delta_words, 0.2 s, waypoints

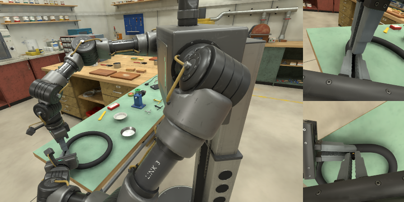R -427 501 549, 0 100 0, -71 -1 70, 9. L -424 530 542, -36 26 89, 93 0 38, 9. Base. Camera 568, -2 46 89, 100 5 0

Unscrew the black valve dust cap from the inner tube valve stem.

R right 1 up 1 ccw 29 close 9 L left 1 tipaway 0 close 9 B500500500
